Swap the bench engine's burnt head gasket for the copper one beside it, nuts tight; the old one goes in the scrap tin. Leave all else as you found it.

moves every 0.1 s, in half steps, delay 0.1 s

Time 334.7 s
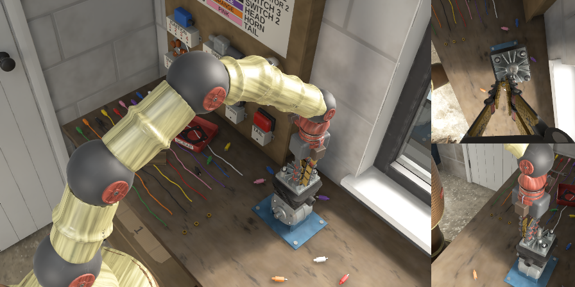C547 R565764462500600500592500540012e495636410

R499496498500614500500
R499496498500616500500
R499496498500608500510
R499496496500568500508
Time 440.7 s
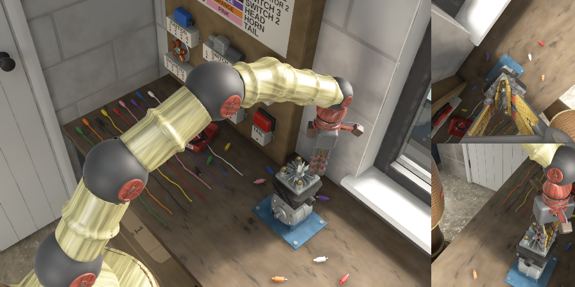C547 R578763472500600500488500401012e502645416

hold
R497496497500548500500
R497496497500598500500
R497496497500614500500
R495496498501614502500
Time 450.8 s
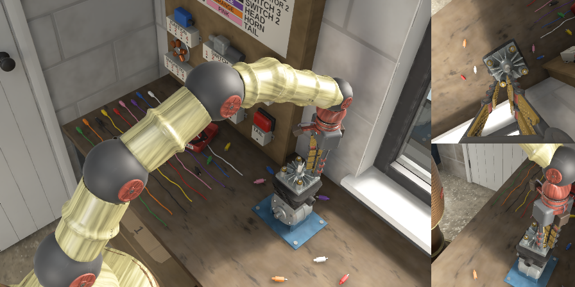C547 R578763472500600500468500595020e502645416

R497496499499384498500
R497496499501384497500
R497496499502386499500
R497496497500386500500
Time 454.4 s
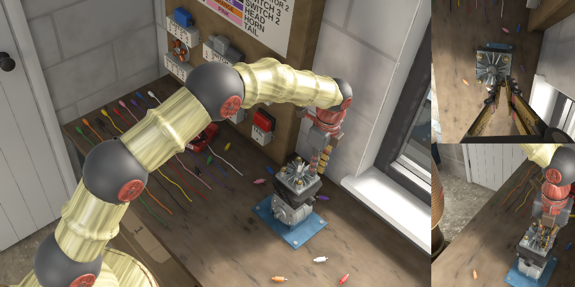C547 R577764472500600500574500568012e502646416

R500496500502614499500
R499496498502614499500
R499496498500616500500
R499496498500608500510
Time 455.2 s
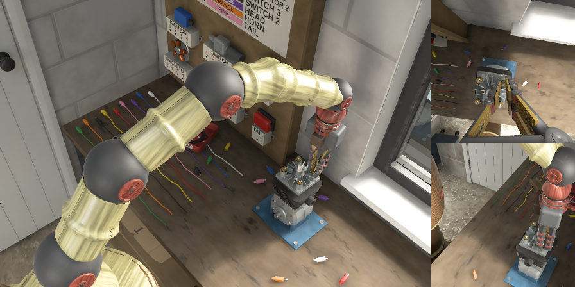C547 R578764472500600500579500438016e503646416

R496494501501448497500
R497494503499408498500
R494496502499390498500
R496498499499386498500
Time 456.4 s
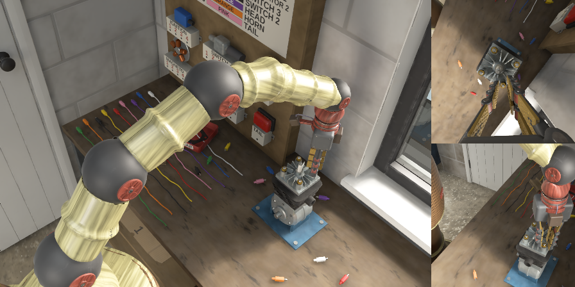C547 R577764472500600500515500599020e502645416

R499496496499388498500
R499496496499386498500
R499496496499386498500
R499496496499386498500
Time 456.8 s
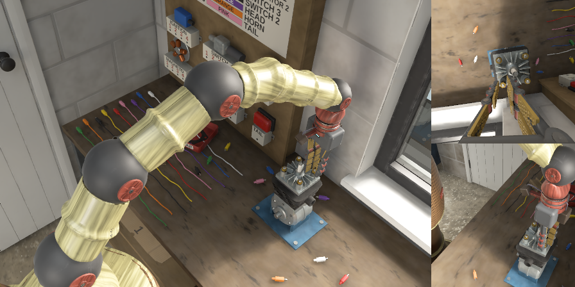C547 R577764471500600500435500576020e502645416

R499496496500386500500
R499496498500388500500
R501496497501388497500
R500496500501386497500
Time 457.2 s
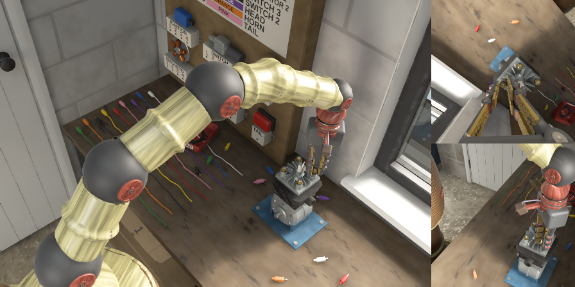C547 R578764471500600500400500501020e502645416

R500494500499386498500
R500496500499386498500
R498496501499388498500
R498496501499394498480
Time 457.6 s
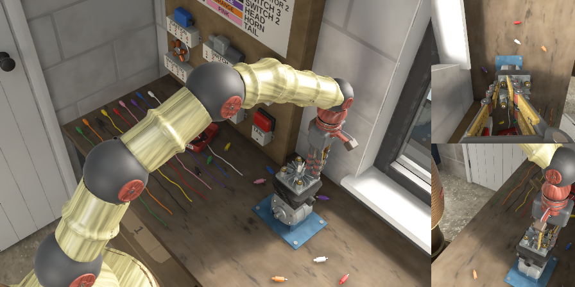C547 R578764471500600500435500424020e503646416

R498494501500424500500
R497496499500460500500
R497496499502484499500
hold
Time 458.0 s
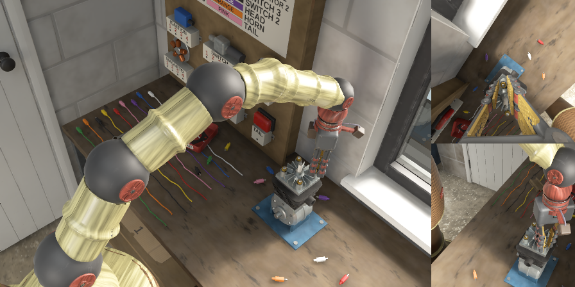C547 R578764472500600500486500401020e503646416

hold
hold
hold
hold
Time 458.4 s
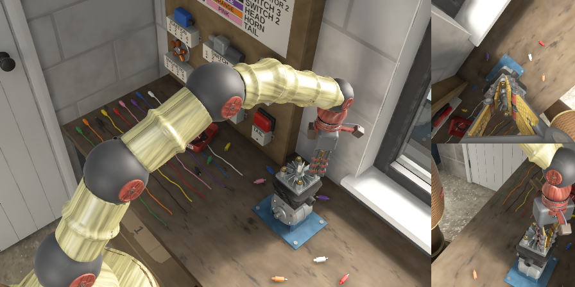C547 R578764472500600501488501401013e503646416

hold
R499494496500546500500
R498494494500592500500
R498494494500610500500
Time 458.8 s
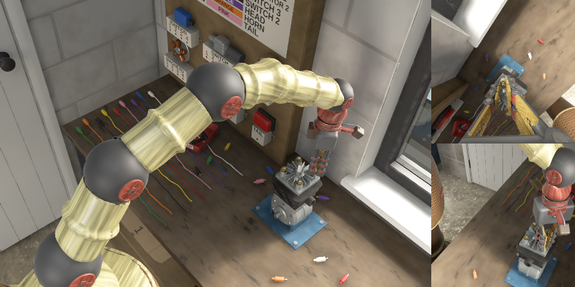C547 R578764472500600501475501403012e503646416

R496494495498612501500
R496494495499612503500
R496494495501610502500
R494494496500610500500
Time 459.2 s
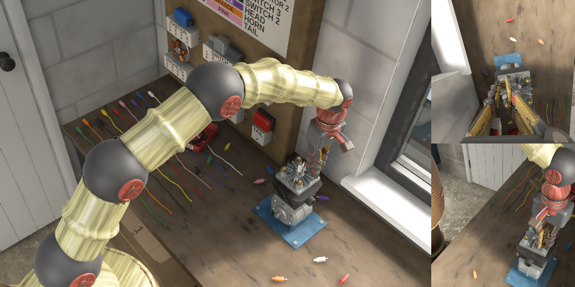C547 R578764471500600500412500453012e502645416

R494494496500612500500
R492494496501612502500
R493494498501610502500
R493494498501610502500
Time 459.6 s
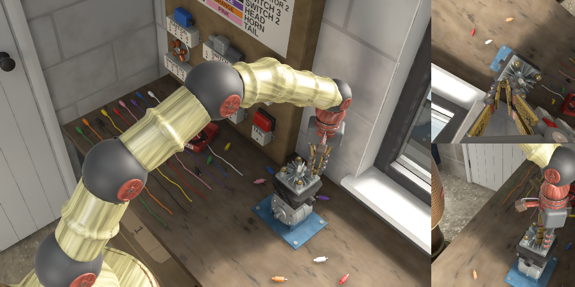C547 R578764471501600500406501534012e502645415

R493494498501610502500
R494494500501610502500
R494494500501608502500
R494494502501598502500
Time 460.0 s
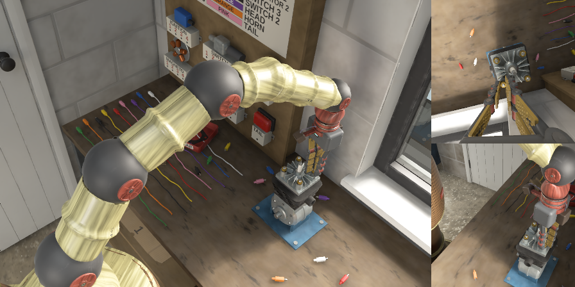C547 R577764471501600500462501593012e502645416

R494494502503586501500
R494494502503574501500
R494494502503564501500
R496494501501554502500
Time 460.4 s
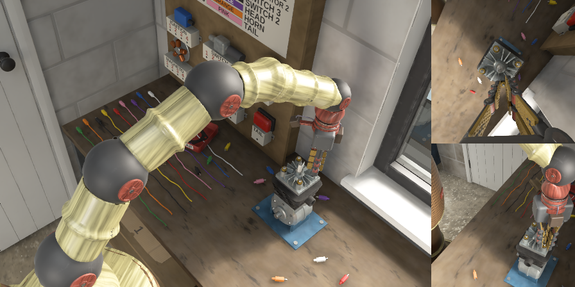C547 R577764472501600500528500596012e502645416

R496494501500542500500
R496494501502524499500
R494494502502508499500
hold
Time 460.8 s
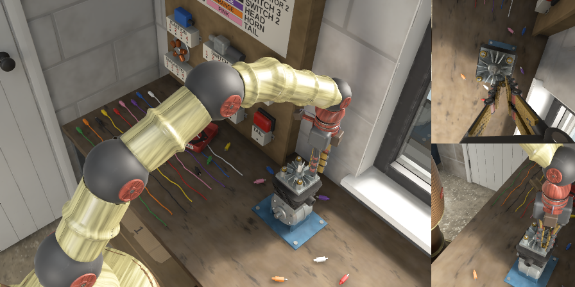C547 R577764472501600500556500583012e502645416

hold
R495494504501538502500
R495494504501570502500
R495494504502552499500
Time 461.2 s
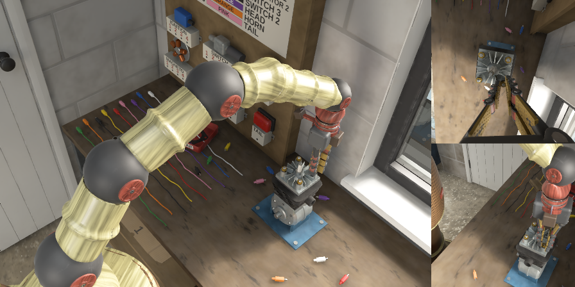C547 R577764472500600500565500576012e502645416

hold
hold
hold
R496494501503538501500
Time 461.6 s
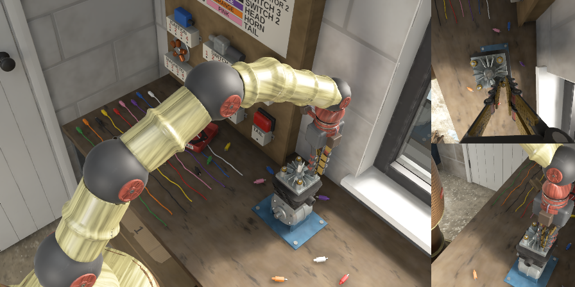C547 R577764472501600500581499559012e502645416

R497494503503572501500
R496494501501554502500
R496496501500520500500
hold
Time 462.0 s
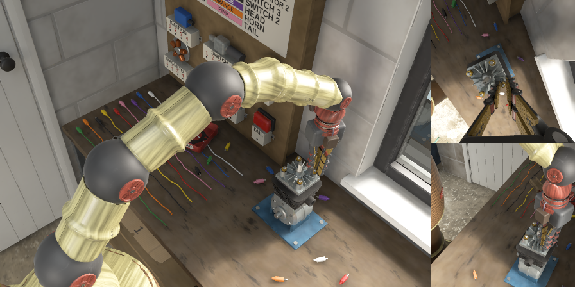C547 R577764472500600500596500529013e502646416

hold
R496496499502498499510
R496496499502496499507
hold
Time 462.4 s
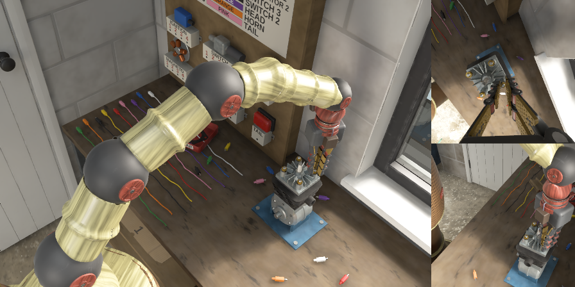C547 R577764472500600500596499528013e502646416

hold
R497496499
hold
hold
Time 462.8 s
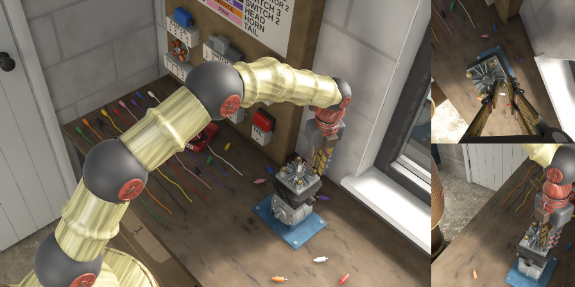C547 R577764473500600501596499529020e502645416

hold
hold
R497468497
R494440496500506500508
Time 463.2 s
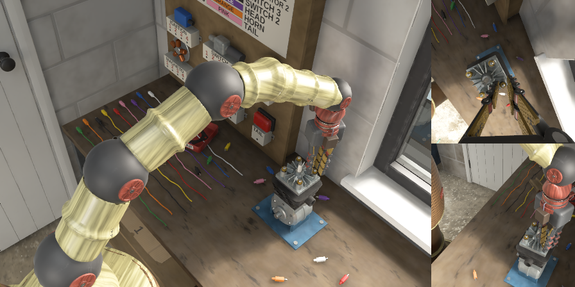C547 R577763472500600500596500529020e502645416

R483424487500538500500
R464434470499574503500
R445456451501596502500
R430484437500602500500
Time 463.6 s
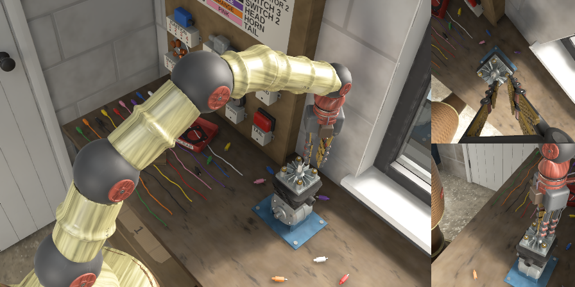C547 R571749467500600501598500482028e494634410

R434496442498584501500
R452496459499560503500
R476498481501532502500
hold
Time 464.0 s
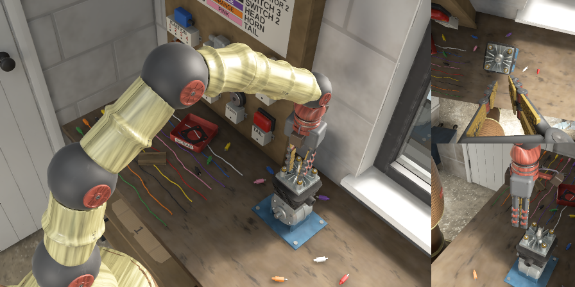C547 R560749458501600501580500440028e487627404

R500498500498500501500
hold
hold
hold
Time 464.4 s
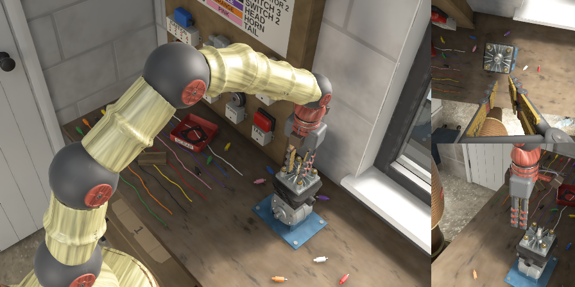C547 R560749458500600500579500439028e487627404

hold
B501504500
B505516500
B509530500
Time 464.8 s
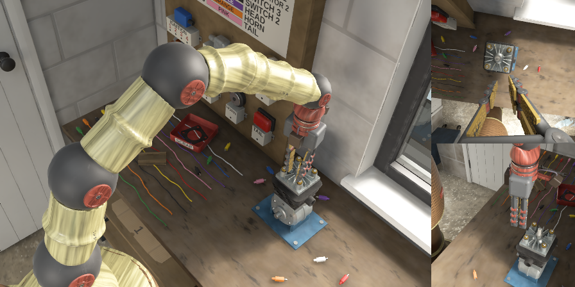C547 R560749458500600500579500439028e486627404

B511538500
B510536500
B507525500
hold
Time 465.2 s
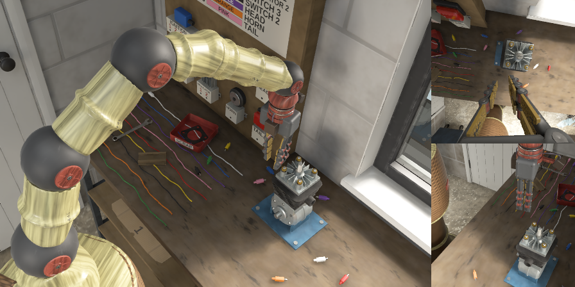C547 R544749469501600500579499439028e473627413

hold
hold
hold
hold
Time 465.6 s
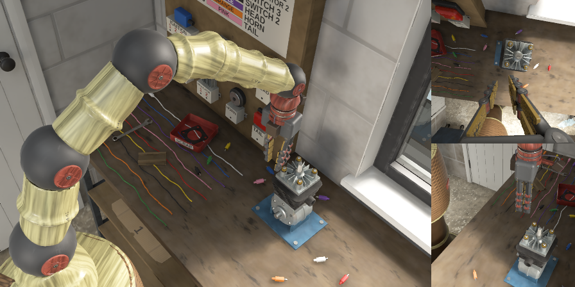C547 R547749467500600500579500439028e472627414

hold
hold
hold
hold
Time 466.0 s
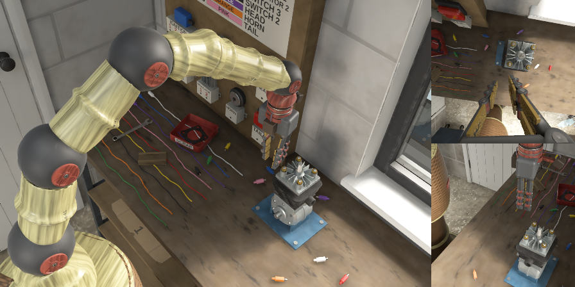C547 R545749468501600500579500439028e472627414

hold
R486502507500484500500
R470508519500466500500
R452516533499440498500
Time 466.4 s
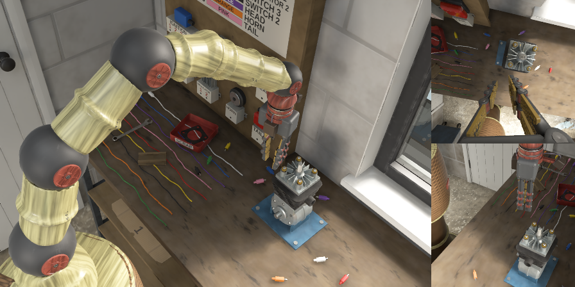C547 R544750469500600500584500446028e472627414

R438524547499416498500
R428532554500400500500
R423536558500392500500
R421534559502388499500
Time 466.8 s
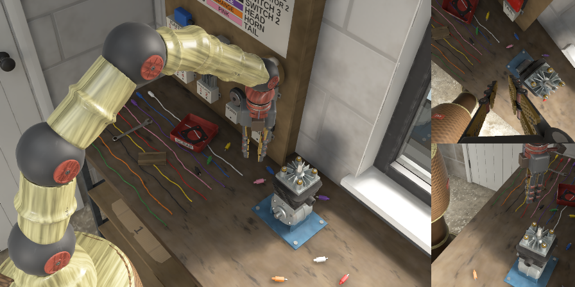C547 R531757480501600499600500508028e468628420

R419532560502388499500
R419534560500388500500
R419536560500388500500
R420534561501388502500
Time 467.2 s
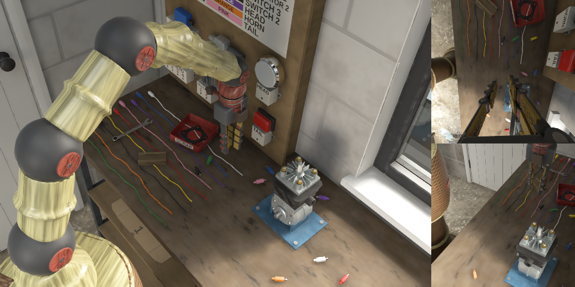C547 R514765495501600499559500581028e462631428

R422534561501386502500
R422534561503386501500
R421534559503388501500
R420534557502388499500
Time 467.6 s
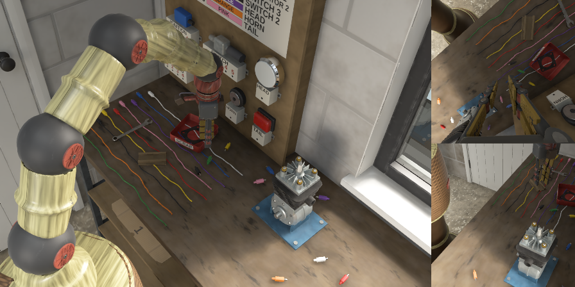C547 R497773509500600499478501597028e457636438

R421534559502388499500
R421536559501388502500
R422536561501388502500
R423536560503388501500
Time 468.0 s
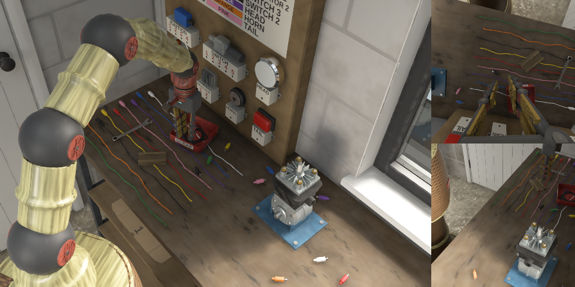C547 R481782523500600499412501547028e451643448

R423534558503386501500
R423534558503386501500
R423532560503388501500
R423534560503388501500
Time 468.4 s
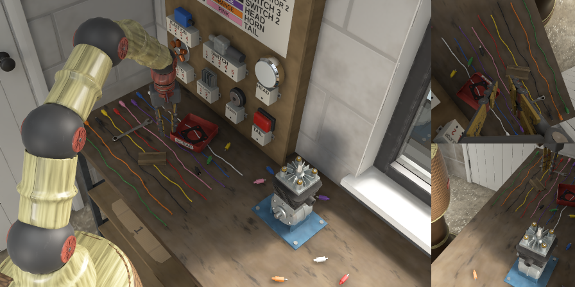C547 R464790537500600499407500464028e443651459

R423536558503388501500
R425536558503388501500
R425532558504386501500
R425534558503386501500
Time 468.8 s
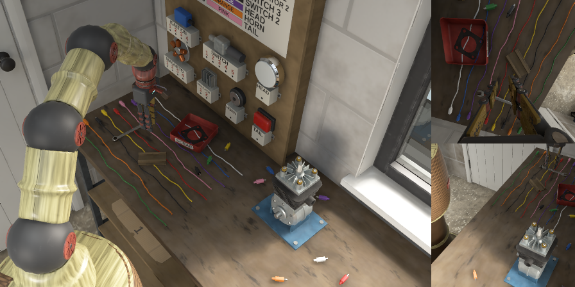C547 R447799551500600499466499406028e435663469

R427532557503390501500
R435530550503402501500
R446524540503418501500
R466514524503446501500
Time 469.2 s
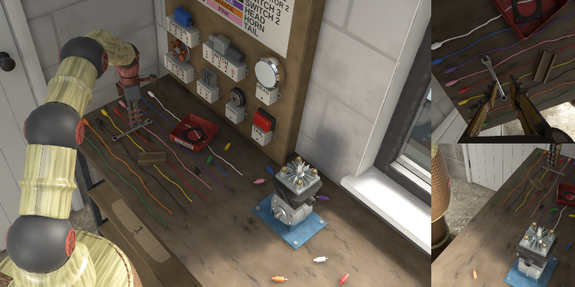C547 R432806564500600499542499409028e427676477

R483504512503470501500
R489500506503480501500
R491500505503484501500
R495498504
